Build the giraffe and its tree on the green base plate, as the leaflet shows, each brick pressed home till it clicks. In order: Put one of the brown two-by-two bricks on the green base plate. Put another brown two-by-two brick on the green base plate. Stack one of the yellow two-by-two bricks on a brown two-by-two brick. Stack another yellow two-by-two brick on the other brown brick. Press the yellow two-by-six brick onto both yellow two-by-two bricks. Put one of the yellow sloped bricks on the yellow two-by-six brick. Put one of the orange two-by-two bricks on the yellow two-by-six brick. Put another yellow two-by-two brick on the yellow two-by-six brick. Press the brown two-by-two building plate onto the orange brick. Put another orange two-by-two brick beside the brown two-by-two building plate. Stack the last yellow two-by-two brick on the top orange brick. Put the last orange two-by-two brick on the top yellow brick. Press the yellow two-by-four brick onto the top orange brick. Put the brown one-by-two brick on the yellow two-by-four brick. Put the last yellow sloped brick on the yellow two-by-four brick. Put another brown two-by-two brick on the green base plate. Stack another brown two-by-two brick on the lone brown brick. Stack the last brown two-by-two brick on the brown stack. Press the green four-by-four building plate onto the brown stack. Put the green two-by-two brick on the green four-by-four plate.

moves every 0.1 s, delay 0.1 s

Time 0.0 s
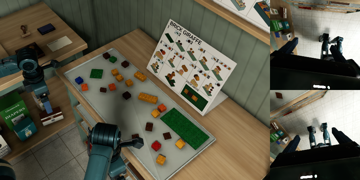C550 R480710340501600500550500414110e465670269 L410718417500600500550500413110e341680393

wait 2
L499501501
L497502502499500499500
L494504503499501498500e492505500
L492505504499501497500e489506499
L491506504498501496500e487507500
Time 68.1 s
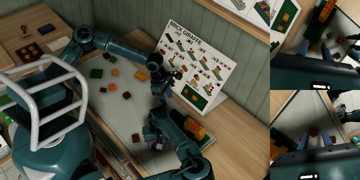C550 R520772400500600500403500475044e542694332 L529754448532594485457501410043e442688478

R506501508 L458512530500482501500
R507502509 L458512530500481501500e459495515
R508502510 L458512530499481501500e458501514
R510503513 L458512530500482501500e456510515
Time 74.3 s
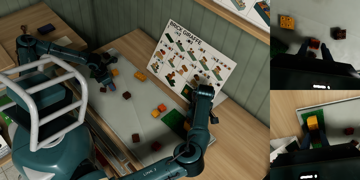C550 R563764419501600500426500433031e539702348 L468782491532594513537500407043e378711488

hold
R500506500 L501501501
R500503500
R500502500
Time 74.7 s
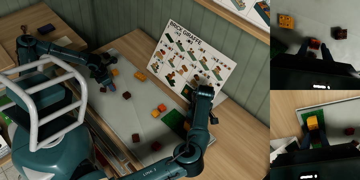C550 R563764419500600500426500433031e539703349 L468783491532594513537500407043e379711488

L500500500
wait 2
R500502500500500500513 L500500500500500500460
L500500500500500500460
L500500500500500500460
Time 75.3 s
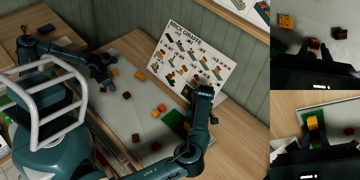C550 R563765419500600500426500433036e539703348 L468783491532594513537500407036e379711488

hold
hold
hold
R500494500 L501495500
R500485500 L503486499
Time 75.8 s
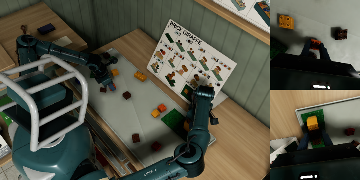C550 R563765419500600500426500433044e539703348 L468783491532594513537500407030e378711488

R496481498500497500500 L511480492500502500500
R490484496499493499500 L524479483500505500500
R483491493497484497500 L535482475500509500500
R478500491496473495500 L541486471500513500500
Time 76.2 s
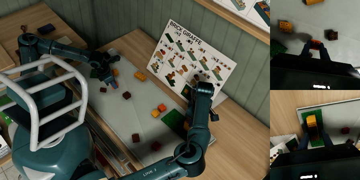C550 R561758418501600500429501429044e539699347 L473775488532594512534500406030e383709489

R476506490495465493500e501490489 L544489469500517500500
R476510491496461491500 L545490468500518500500
R476512491497459490496 L545490467500519499500
R478512492499459490500 L545490467500520499500
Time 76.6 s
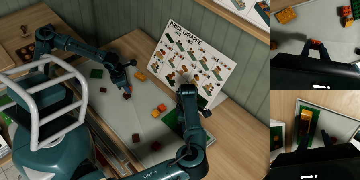C550 R550761414516599497479501402043e540695341 L495769472534594503508500400030e408702492

R478512494500460491500 L544490467500521500500
R477513494502462492500 L544489467499521500500
R478513494503468493500 L544490468499521499500e545497487
R480514495502475494500e502500490 L544490468500522499500e546498483
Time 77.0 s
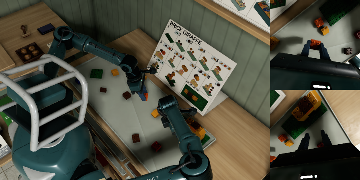C550 R541765411527596509531500405040e541695335 L512765460533594493480500402030e424701489

R485513497501484497500 L544490468501521499500e546501480
R492511498501493499500 L544490468500520499500e546505477
R498508499 L544490468500519500500e545504472
L544490468500518500500
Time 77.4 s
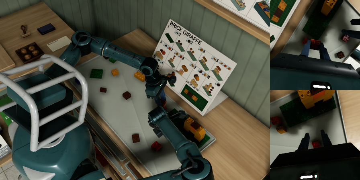C550 R535771410529594519555500417040e542696332 L533760444529594482447499415030e450702477

L543491469500516499500
L541492471500514499500
L535498475501511499500
L527505481501507499500
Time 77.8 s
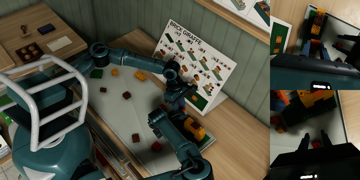C550 R535772410529594519555500416040e542696332 L551756430523594475428499430030e467705459

L518510488
L508510495
L502508499
hold
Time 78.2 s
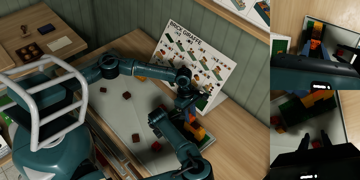C550 R535772410529594519555500416040e542696332 L558760425522594474425500433030e472708453

hold
hold
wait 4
L502501499
L503501498
